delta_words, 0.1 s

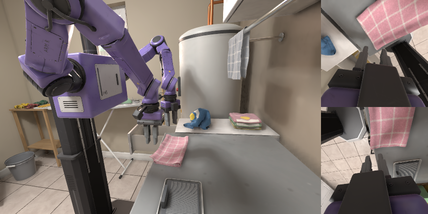R -52 269 526, -4 100 0, 97 3 -23, 20. L 40 281 738, 0 100 0, -86 0 -51, 35. Base. Camera 1222, -2 25 97, 100 6 0

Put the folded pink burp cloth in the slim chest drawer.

R right 0 L right 8 down 9 near 4 tipnear 1 ccw 13 B500500500
